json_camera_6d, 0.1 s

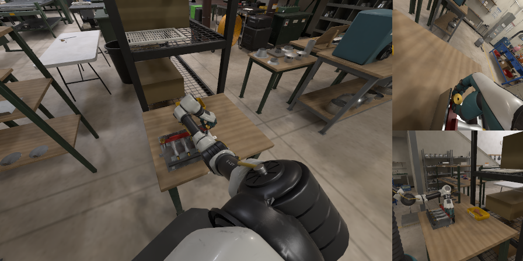R 69 -28 858, 1 68 74, 98 -14 12, 17, tips 11 30 124, 24 60 126, 6 66 125, -10 43 56, -22 42 51. Base. Head -42 47. Camera 682, 0 -68 -73
{"arm": {"position": [0.069, -0.028, 0.858], "rotation": [-0.180, -0.723, 0.667, 0.984, -0.137, 0.117], "gripper": 0.017, "thumb": [0.011, 0.030, 0.124], "index": [0.024, 0.060, 0.126], "middle": [0.006, 0.066, 0.125], "ring": [-0.010, 0.043, 0.056], "little": [-0.022, 0.042, 0.051]}, "base": [0.000, 0.000, 0.000], "head": [-0.740, 0.820]}

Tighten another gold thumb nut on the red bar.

{"arm": {"position": [0.069, -0.028, 0.858], "rotation": [-0.171, -0.724, 0.669, 0.985, -0.129, 0.112], "gripper": 0.000, "thumb": [0.025, 0.055, 0.115], "index": [0.021, 0.046, 0.121], "middle": [0.005, 0.052, 0.119], "ring": [-0.011, 0.043, 0.055], "little": [-0.022, 0.042, 0.051]}, "base": [0.000, 0.000, 0.000], "head": [-0.740, 0.820]}
